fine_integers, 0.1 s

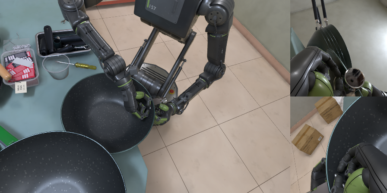R 464 173 82, -43 74 -51, 89 26 -38, 2, tips 17 34 104, 19 59 108, 6 43 74, -10 40 66, -22 39 60. L 464 174 84, 41 -77 49, -82 -54 -16, 0, tips 17 -35 107, 19 -56 109, 7 -45 63, -10 -42 56, -22 -42 51. Camera 849 244 750, -53 -15 -83, -48 86 16
46364,17342,8232,-14529,-15582,-3451,198,1734,3441,10367,1851,5947,10806,624,4330,7442,-988,4049,6590,-2152,3889,5959,46388,17353,8450,10427,-7651,19941,0,1726,-3539,10720,1852,-5553,10857,678,-4502,6266,-1043,-4192,5631,-2202,-4194,5130

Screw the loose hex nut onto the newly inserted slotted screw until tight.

46082,17664,8108,-14549,-15597,-3483,0,1734,3641,10667,1851,5447,10806,618,4328,7451,-990,4050,6622,-2113,3903,5926,46512,17187,8627,10411,-7656,19963,0,2134,-5896,9042,2396,-3387,9227,679,-4510,6266,-1064,-4212,5615,-2161,-4195,5117
